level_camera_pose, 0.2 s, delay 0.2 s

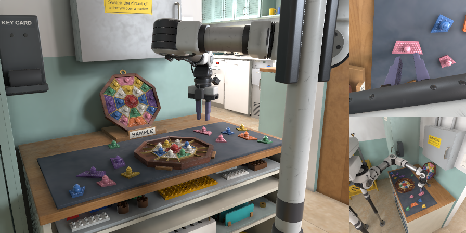R 104 289 1138, 0 100 -1, 86 0 -51, 25. Base. Camera 365, -1 24 97, 100 3 0
R526572535500600499586500449025 B500500500

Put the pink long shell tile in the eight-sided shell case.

R527577536500600499587500450025
